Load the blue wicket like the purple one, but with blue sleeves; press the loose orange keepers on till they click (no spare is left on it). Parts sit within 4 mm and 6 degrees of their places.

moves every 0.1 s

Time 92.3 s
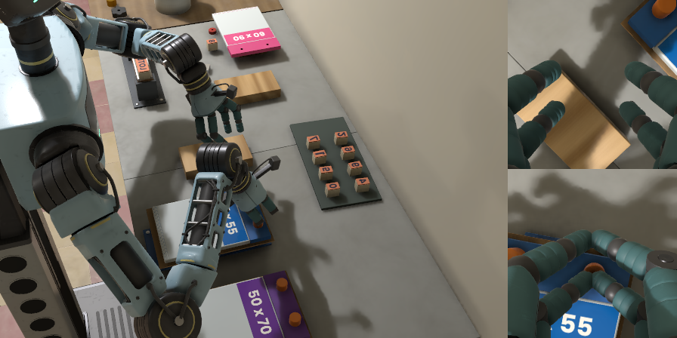C546 R514748454539590520546500411000t519493631i519506631m481505630r481494630e472722373 L493738501542588478454500411046t518531631i519469631m481469631r481531632e432720572

R501514501m500497499
Rr500502500
Rt500502499m500497500
R501513500m500497500r500501500
Rm500498500
R501512500
R500507500500500500500i500497499r500501501
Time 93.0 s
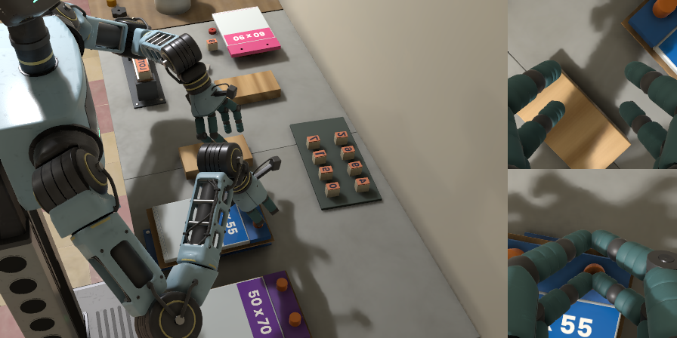C546 R514748454538590520546500411000t519493630i519506630m481506628r481494628e473722373 L493738502542588478454500411046t518531631i519469631m481469631r481531632e431720572

R499501499t500502499m500499501r500500501
R498498499t500499500i500500499m500502502r500497502
R498495499t500493500i500506500m500509502r500490502
R498495499t500484500i500516500m500520502r500481502
Rt500486501i500516501
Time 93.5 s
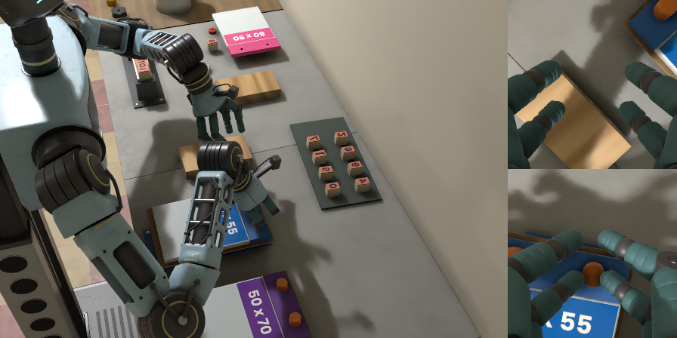C546 R514747454538590520546500411017t519482631i519515631m481518631r481482631e473722374 L493738501541588478454500411046t518531631i519469631m481469631r481531632e432720572

Ri500511501m500511501r500490501
Rm500503500r500497500
Ri500501500
R499500500m500499500r500501500
R499505500t500501500
R499510500m500499500r500501500
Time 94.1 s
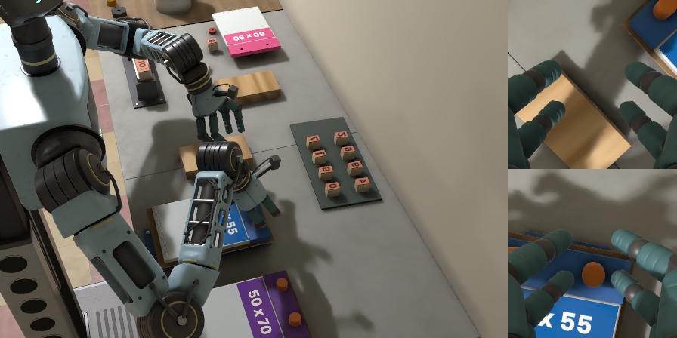C546 R514747454539590520546500411029t519477631i519522631m481524631r481476631e473722373 L493738502541588478454500411046t518531631i519469631m481469631r481531632e432720572

R500512500m500499500r500501500
R499510501
Rm500499500r500501500
R499502500m500499500r500501500
hold
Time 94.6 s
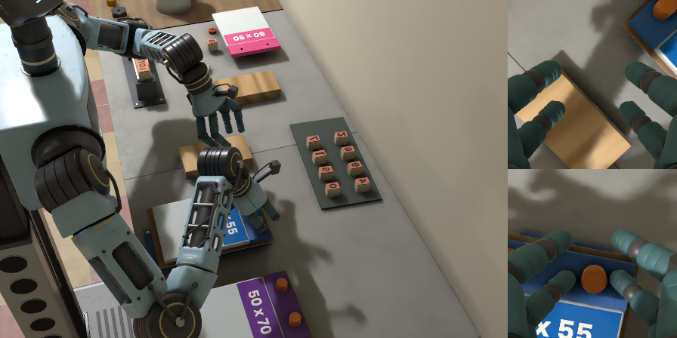C546 R514751454539590520546500411028t519478631i519522631m481522631r481478631e471723373 L493738502541588478454500411046t518531631i519469631m481469631r481531632e432720572

Rt500505500i500495500m500495500r500505500
hold
Rm500495500r500504500
Rt500507498i500490497m500490497r500510497
Rt500501500i500499500m500498500r500501500
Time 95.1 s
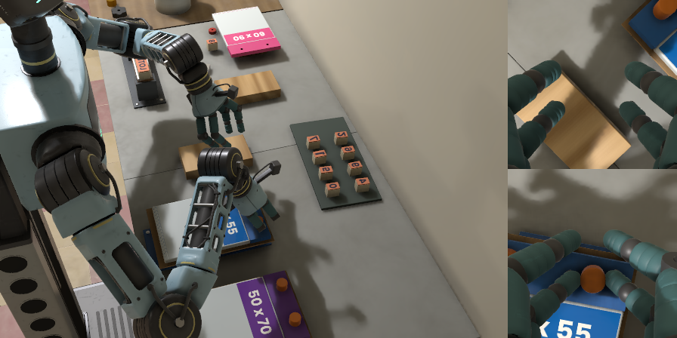C546 R514751454539590520546500411012t519486630i519514630m481518631r481483631e471723373 L493738501541588478454500411046t518531631i519469631m481469631r481531632e432720572

R499497501t500499500r500501500
R499494501
R499488500r500501500
R499484500m500497499r500501500
R499487500
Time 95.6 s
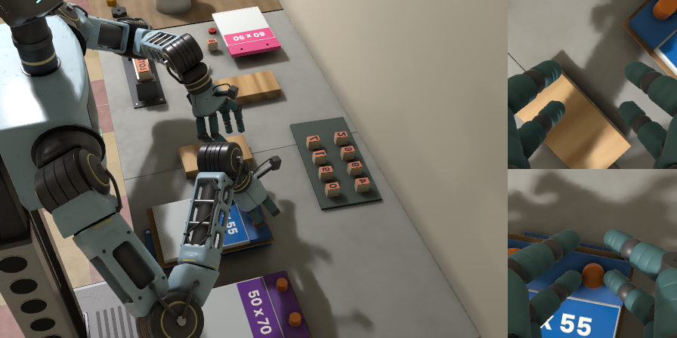C546 R514747454539590520546500411017t519483631i519516631m481517631r481483631e472722373 L493738501541588478454500411046t518531631i519469631m481469631r481531632e432720572

R499493500m500499500
hold
hold
hold
R499490500t500488500i500512500m500512500r500488500
R499478499t500476500i500524500m500524500r500476500
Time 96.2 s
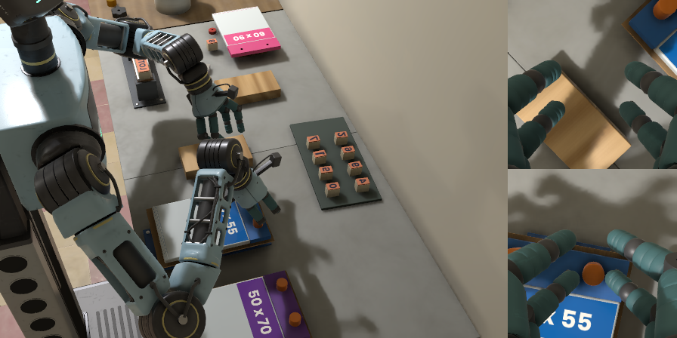C546 R514744454539590520546500411029t519477631i519522631m481522631r481478631e473722374 L493738501541588478454500411046t518531631i519469631m481469631r481531632e432720572

R500465496t500471500i500530500m500530500r500470500
R502458491e514486502
R504456483e513479494
R506459477e510471484
R506467478e506472482
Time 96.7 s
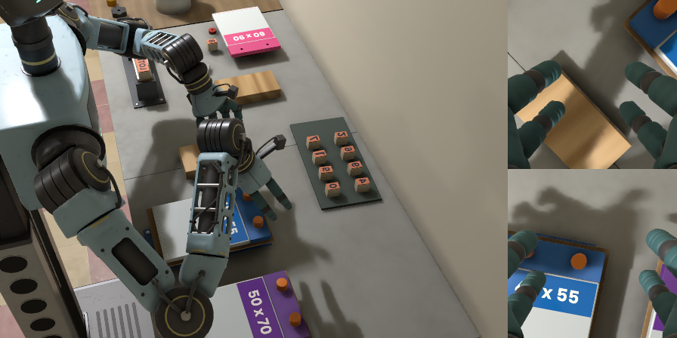C546 R515729449539590520546500411080t519452631i519548631m481548631r481452631e478715373 L493738502541588478454500411046t518531631i519469631m481469631r481531632e431720572

R505476483e503476484
R502486490e501485491
Re501493496
hold
hold
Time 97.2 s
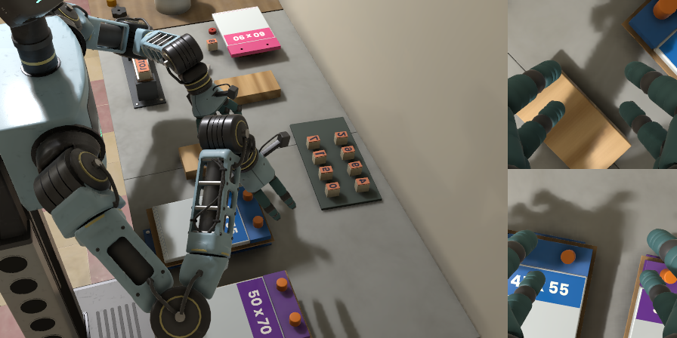C546 R517722444539590520546500411081t519452631i519548631m481548631r481452631e479709368 L493738502541588478454500411046t518531631i519469631m481469631r481531632e431720572

hold
hold
hold
hold
hold
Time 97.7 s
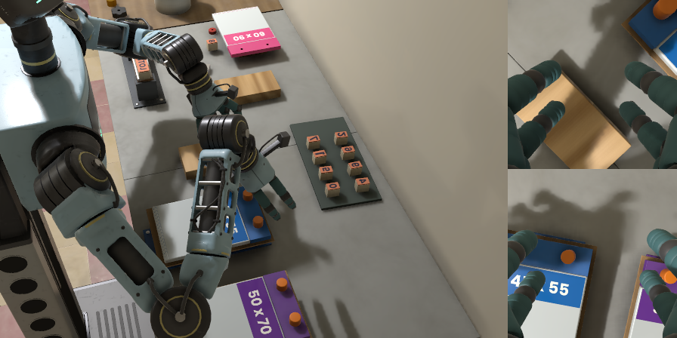C546 R517722444539590520546500411081t519452631i519548631m481548631r481452631e479709368 L493738501541588478454500411046t518531631i519469631m481469631r481531632e432720572

hold
hold
hold
hold
hold
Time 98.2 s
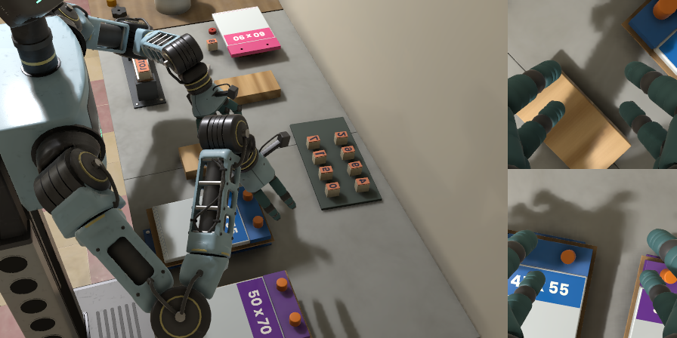C546 R517722444539590520546500411081t519452631i519548631m481548631r481452631e479709368 L493738501541588478454500411046t518531631i519469631m481469631r481531632e432720572

done
